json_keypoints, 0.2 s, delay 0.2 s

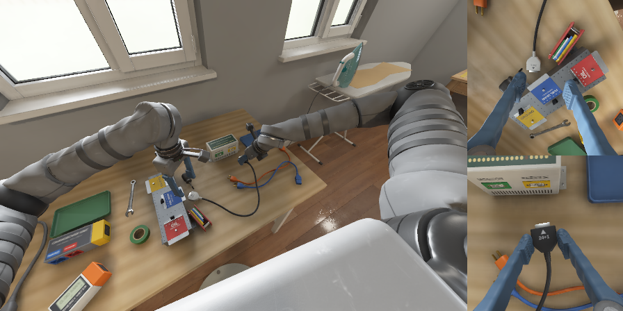R 528 -238 64, 44 15 -88, 32 -95 0, 38. L 414 36 169, 0 0 -100, -78 63 0, 60. Camera 94 -26 625, 63 -22 -75, -33 -94 0
{"right": {"points": [474.6, -255.9, 170.4, 518.8, -210.6, 64.4, 537.2, -265.2, 64.4]}, "left": {"points": [414.8, 35.8, 289.0, 383.3, 61.3, 169.1, 445.5, 10.6, 168.8]}}

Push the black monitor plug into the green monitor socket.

{"right": {"points": [485.4, -167.7, 174.3, 538.7, -133.1, 69.7, 547.1, -180.6, 69.4]}, "left": {"points": [414.9, 36.0, 288.9, 383.4, 61.5, 169.0, 445.7, 10.8, 168.8]}}
